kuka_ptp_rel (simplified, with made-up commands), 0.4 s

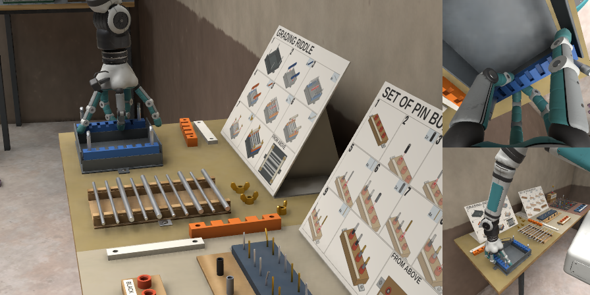R joints -16 54 104 -3 22 -64, 541 137 45, 1 -2 -100, 12 99 -2, 20, tips 0 -20 146, 96 -31 143, 10 14 146, -9 14 146, -89 -29 145. Torso joints 861. Base. Camera 145 -1547 578, 34 88 -33, 93 -37 -1

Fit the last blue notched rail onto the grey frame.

GRIP(22.9)
SET_thumb({thumb_x 0.0, thumb_y -17.1, thumb_z 8.5})
SET_index({index_x -6.7, index_y 2.0, index_z 3.6})
SET_middle({middle_x 7.5, middle_y 13.0, middle_z 7.4})
SET_ring({ring_x -6.1, ring_y 13.0, ring_z 7.0})
